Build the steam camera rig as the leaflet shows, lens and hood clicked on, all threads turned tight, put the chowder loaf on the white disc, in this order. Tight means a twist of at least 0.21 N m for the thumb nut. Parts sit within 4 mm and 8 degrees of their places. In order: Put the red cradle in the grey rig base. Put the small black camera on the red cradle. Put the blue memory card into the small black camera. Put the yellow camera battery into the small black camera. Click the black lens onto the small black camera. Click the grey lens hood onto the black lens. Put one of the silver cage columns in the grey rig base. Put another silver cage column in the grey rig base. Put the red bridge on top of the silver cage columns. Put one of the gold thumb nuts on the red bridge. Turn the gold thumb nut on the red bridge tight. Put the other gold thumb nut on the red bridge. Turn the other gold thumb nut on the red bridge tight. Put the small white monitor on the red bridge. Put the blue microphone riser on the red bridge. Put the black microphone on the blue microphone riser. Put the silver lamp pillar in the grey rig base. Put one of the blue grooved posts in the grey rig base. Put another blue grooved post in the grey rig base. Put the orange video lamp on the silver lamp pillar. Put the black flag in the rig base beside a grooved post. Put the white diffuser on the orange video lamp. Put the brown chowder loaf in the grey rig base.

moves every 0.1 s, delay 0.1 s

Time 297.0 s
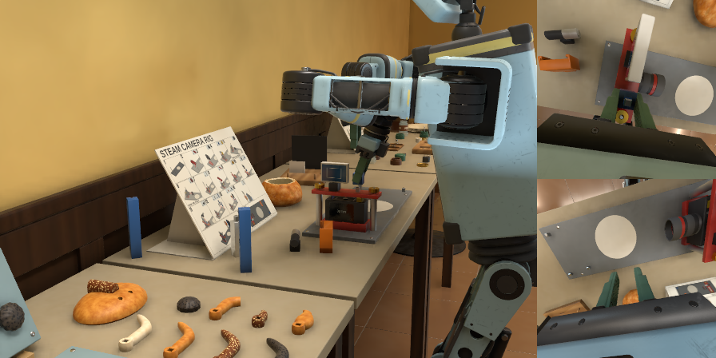C513 R565590718501600500462500408028e621536770 L558601660468594512537501593025e520537601

L501507500
L501507500
L500507500
L501508500500500500500
L501506500
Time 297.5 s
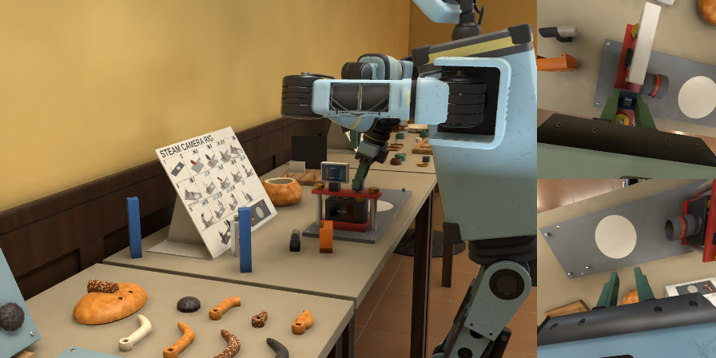C513 R565590718501600500462500408028e621536770 L558606660468594512537501593025e520540601

L501504500
hold
hold
L500500500
L500500500500500500512
hold
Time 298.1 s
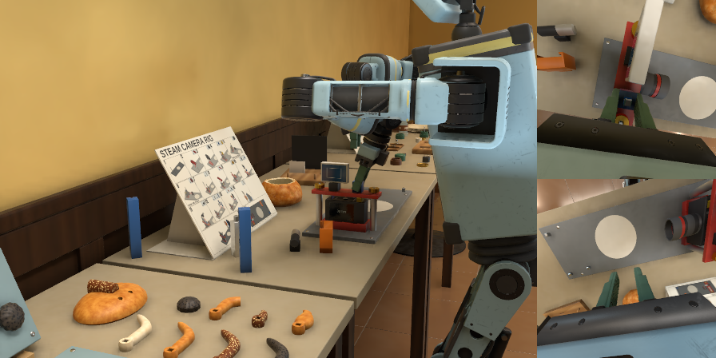C513 R565590718501600500462500408028e621536770 L558607660468594512537501593026e520541602

hold
hold
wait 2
L500494500
L500488500e500489500
L499479500
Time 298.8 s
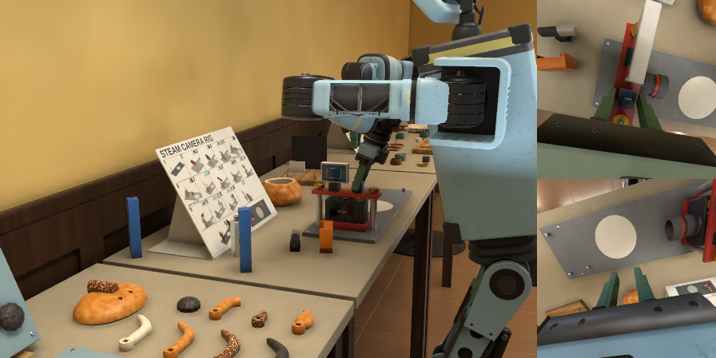C513 R565590718501600500462500408028e621536770 L558604660468594512537501593037e520539602

L499470500
L500461500
L499456500
L495458497499504500500
L489467492497509499505
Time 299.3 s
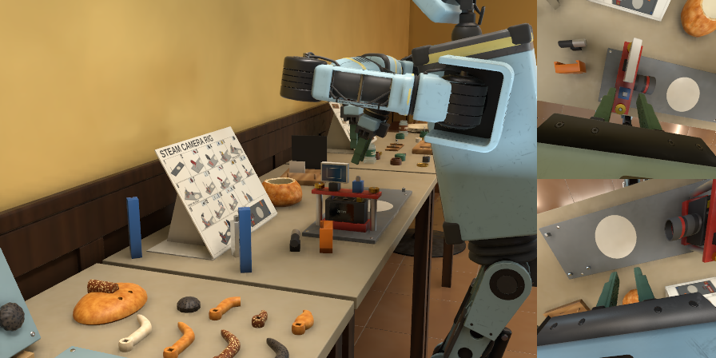C513 R565590718501600499462500408028e621536770 L557583660468594513539501592037e520527598

L480485485495516498500
L471503479494523497500
L466519473493528495500e490517443
L463528470492531495500e494521441
L462531470492532495500e499522446
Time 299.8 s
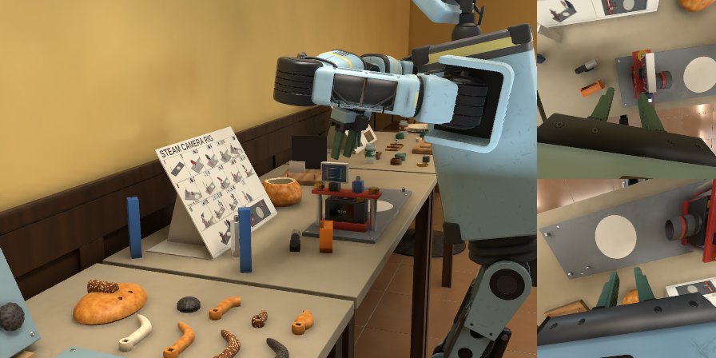C513 R565590718501600499462500408028e621536770 L541586647481597513575506566042e516532572

L462531470492533495500e503520452
L462531470492533496500e505517459
L461532470492532496500e506515467
L464534471493530496500e506514476
L468536474493527496500e504514484
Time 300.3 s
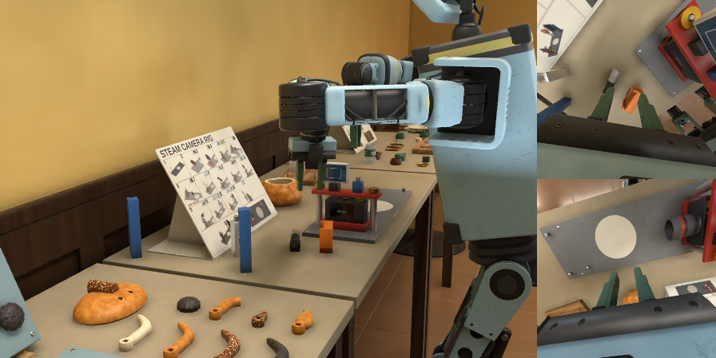C513 R565590718501600500462500408028e621536770 L521604630496600505599503511042e519541551

L478536482495519498500e502514493
L488533491498510499500e501513499
L495524497499505500500
R500500500 L499515499
L500507500
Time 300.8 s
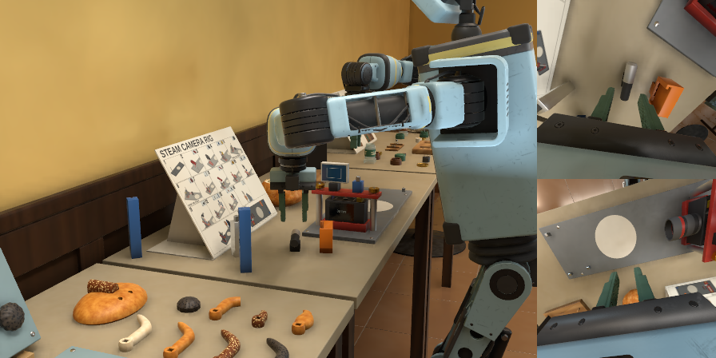C513 R565590718501600500462500408028e621536770 L514619625500600500600500491042e520547550

hold
hold
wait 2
L501503500500499500500
L501507499
L501513499500499500500
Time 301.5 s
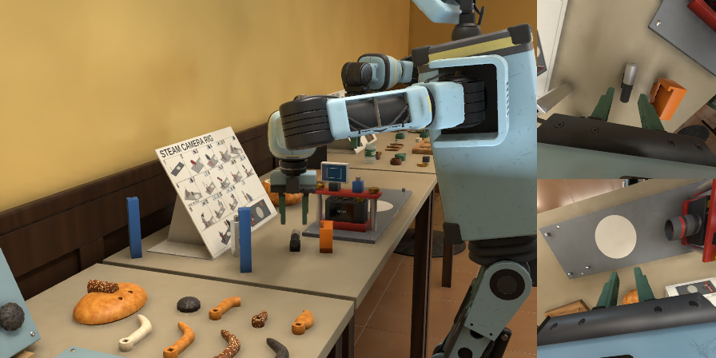C513 R565590718501600500462500408028e621536770 L515621625500600500600500492042e520548550

L501517499500498500500
L502519499
L501517499
L500513500
L500509500
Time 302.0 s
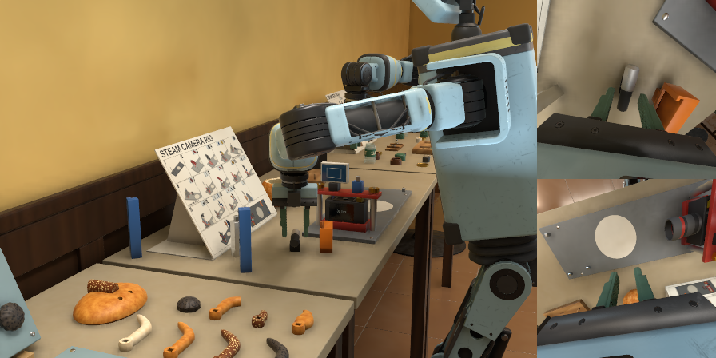C513 R565590718501600500462500408028e621536770 L515630624500600500600500494042e520553551

L500505500
hold
hold
L500500500500500500460
L500500500500500500460
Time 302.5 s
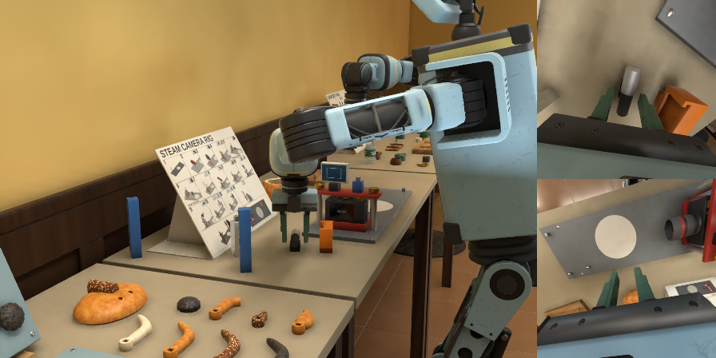C513 R565590718501600500462500408028e621536770 L515632624500600500600500494042e520554551

L500500500500500500468
hold
hold
hold
L500495500
L500488500
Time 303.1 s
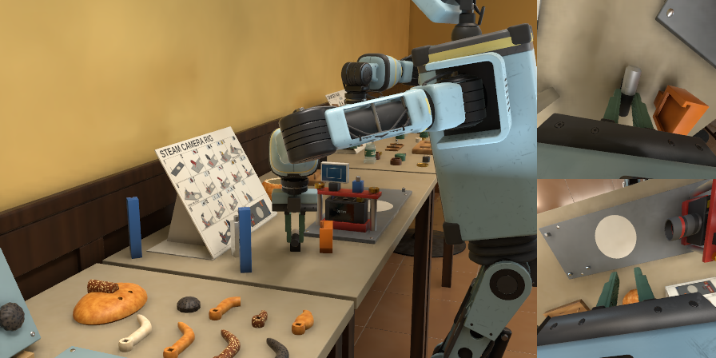C513 R565590718501600499462500408028e621536770 L515631624500600500600500494019e520553551

L500478500
L499469500
L499458500e499477496
L500450500e499473496
L504445503500501500500e500474498
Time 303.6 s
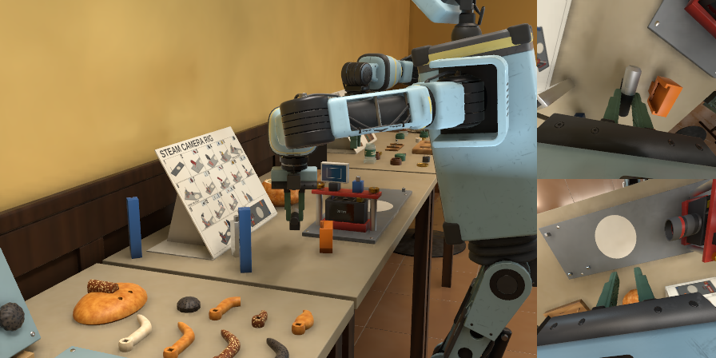C513 R565590718501600500462500408028e621536770 L515612624499600500600501494019e520544549

L508445506500502500500e499475503
L517449513499504500500e497475512
L527457520499506499500e495479522
L535464528500508500500e495481530
L540473531500509500500e495484537
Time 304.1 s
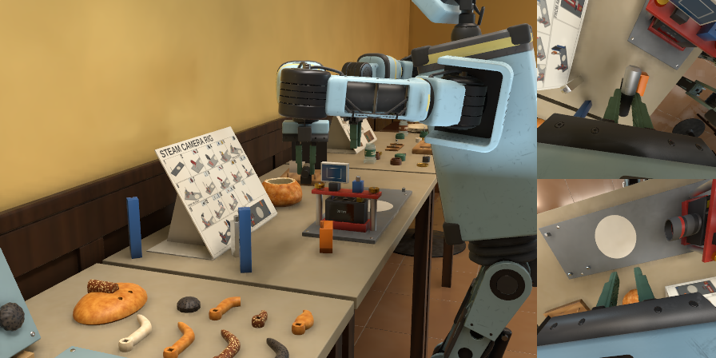C513 R565590718501600500462500408028e621536770 L526586633499600500599501485019e518531557

L543478533500509500500e496484542
L544480533500509499500e498485545
L544481533500510499500e501486546
L542486531501510499500e504488545
L536500527501508499500e505496540
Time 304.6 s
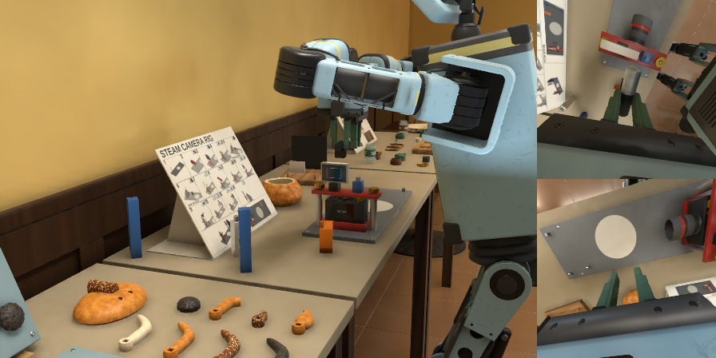C513 R565590718501600500462500408028e621536770 L548576650499600500595500469019e517524577

L528514521500506499500
L516525513
L507530506501501500500
L503524501501501500500
L501514499
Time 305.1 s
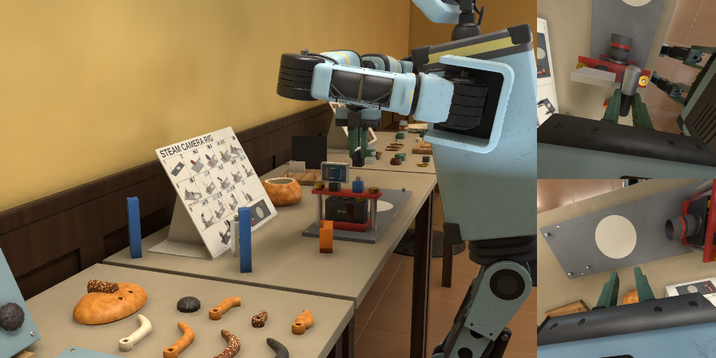C513 R565590718501600500462500408028e621536770 L558587658500600500592500461019e518529592

L500506500
hold
hold
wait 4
L499504500
L498507501500499501500
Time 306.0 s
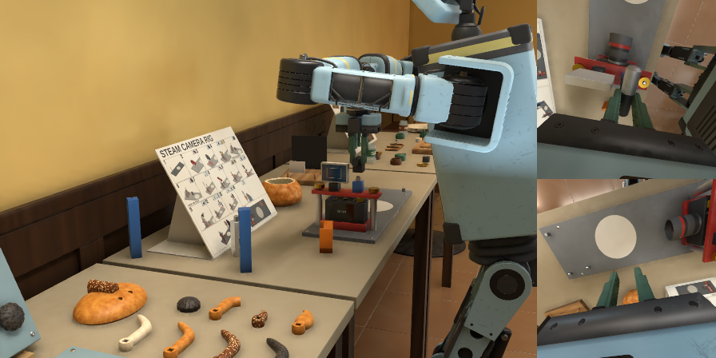C513 R565590718501600500462500408028e621536770 L558589658500600500592500461019e518530592

L498508501
L500507500
L500507500
L500507500
L500507500
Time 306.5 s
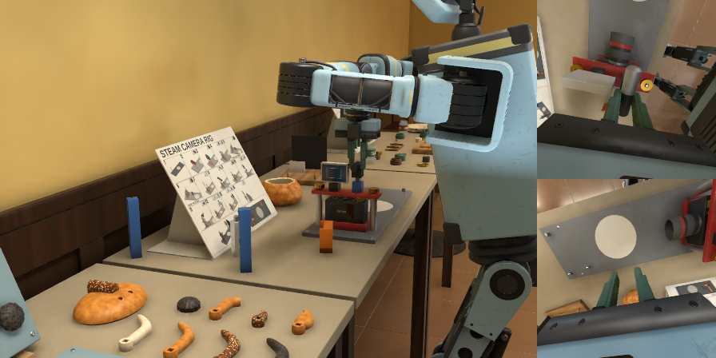C513 R565590718501600500462500408028e621536770 L558593658499600500593501462019e518533593

L500507500
L500505500
L500503500
L500504500
hold
hold
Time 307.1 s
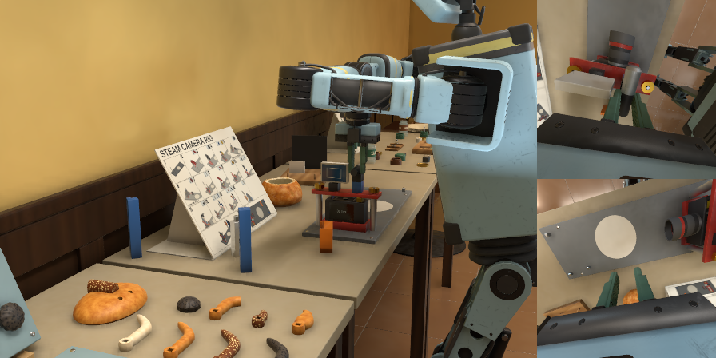C513 R565590718501600500462500408028e621536770 L558595658499600500593501462019e518534593

L500502500
L499501500500500500510
L499501500500500500505
hold
hold
L500499500
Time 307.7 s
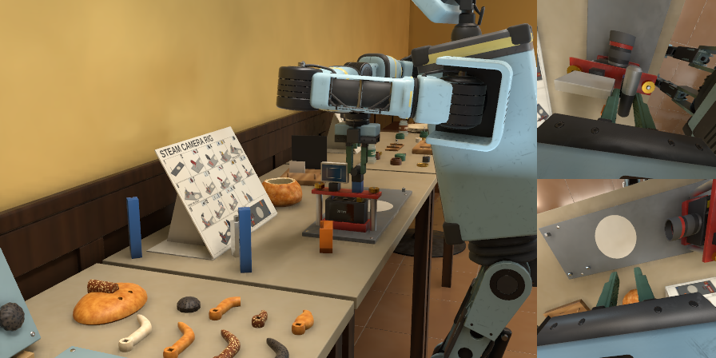C513 R565590718501600500462500408028e621536770 L557596658499600500593501462024e518534593

hold
hold
hold
L500495500
L500490500
L500482500e502486499
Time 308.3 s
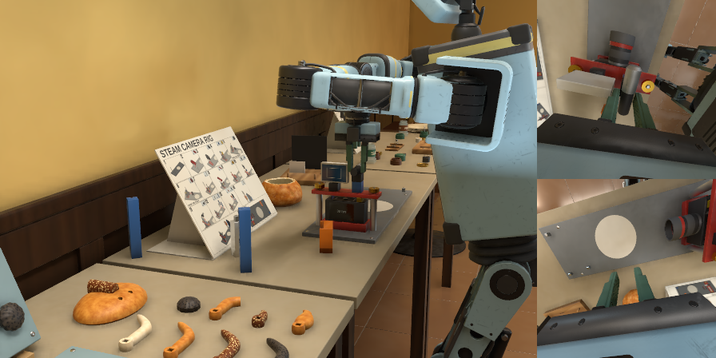C513 R565590718501600500462500408028e621536770 L557593658499600500593501462024e518533592

L499476498
L494478491
L489486481
L481493469
L475497460
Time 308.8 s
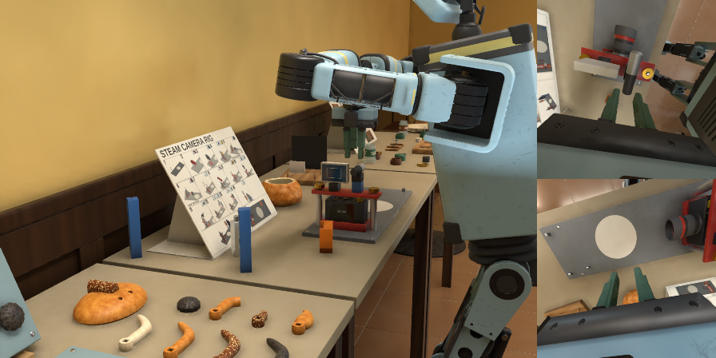C513 R565590718501600499462500408028e621536770 L553584650499600500593501462024e517527582

L472500454
L471500452e504503439
L471500451e509502438
L471499451
L471500451
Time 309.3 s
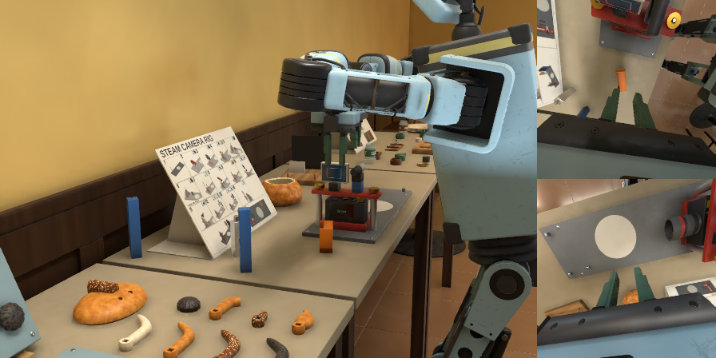C513 R565590718501600499462500408028e621536770 L537584624500600501593501462024e521530548

L470500451
L470500451
L470499451
L471500453e529504460
L473500455
